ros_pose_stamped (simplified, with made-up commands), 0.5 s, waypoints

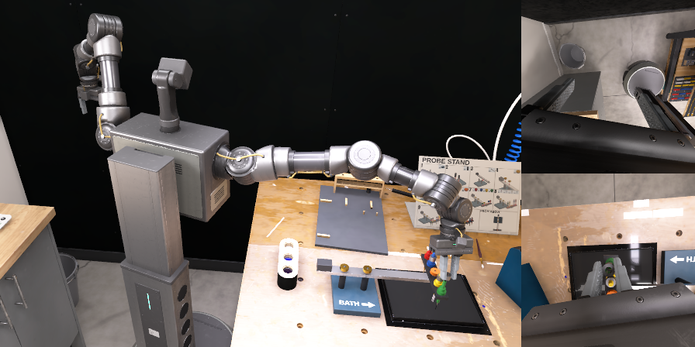R 72 -933 193, -30 -16 -94, -47 88 0, 20. L 308 575 344, 0 0 -100, 0 -100 0, 110. Base. Camera -1000 -755 1083, 79 32 -51, 39 -92 2
right_pose: {position: {x: 0.0717, y: -0.9331, z: 0.1932}, orientation: {x: 0.238, y: -0.956, z: 0.041, w: 0.167}}
right_gripper: {position: 0.0201}
left_pose: {position: {x: 0.3082, y: 0.5754, z: 0.3445}, orientation: {x: -1.000, y: 0.000, z: 0.000, w: 0.000}}
left_gripper: {position: 0.1100}
base: {forward: 0.0000, left: 0.0000, turn_left: 0.000}

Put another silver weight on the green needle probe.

right_pose: {position: {x: 0.0711, y: -0.9330, z: 0.1670}, orientation: {x: 0.238, y: -0.956, z: 0.041, w: 0.167}}
right_gripper: {position: 0.0171}
left_pose: {position: {x: 0.3083, y: 0.5758, z: 0.3442}, orientation: {x: -1.000, y: 0.000, z: 0.000, w: 0.000}}
base: {forward: 0.0001, left: 0.0001, turn_left: 0.000}
